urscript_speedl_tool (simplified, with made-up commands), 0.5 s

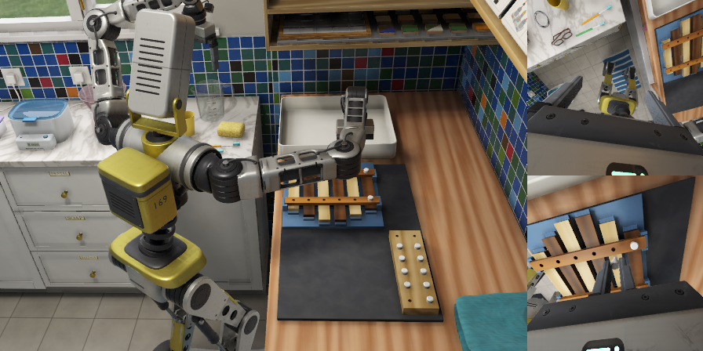R 226 1012 1426, 0 100 -1, 100 0 -6, 15. L -229 705 1515, 0 100 0, 79 0 -62, 110. Base. Camera 1132, -3 60 80, 100 6 0

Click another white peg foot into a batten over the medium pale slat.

right: speedl(in_tool([0.012, -0.007, 0.027, 0.00, 0.00, 0.00]), a=5)
right: rq_move(255)
left: speedl(in_tool([0.000, 0.000, 0.000, 0.00, 0.00, 0.00]), a=5)
left: rq_move(0)
set_base([0.000, 0.000, 0.000])
